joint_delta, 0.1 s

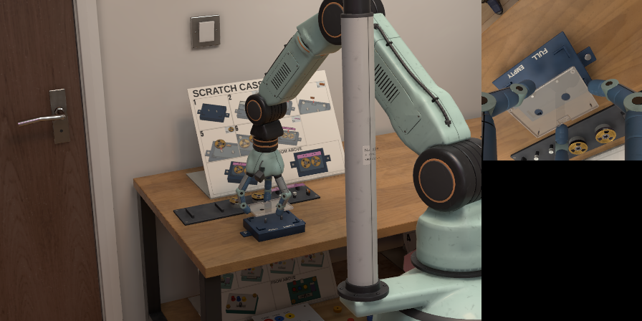R joints -23 37 96 -5 38 -8, 475 212 59, 2 1 -100, 82 57 2, 72, tips 0 -44 146, 38 22 147, -38 22 146. Torso joints 268. Camera -1219 729 879, 90 -24 -37, -27 -96 -2

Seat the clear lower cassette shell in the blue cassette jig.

R502496530506476495485t500503500i497499500m503497499
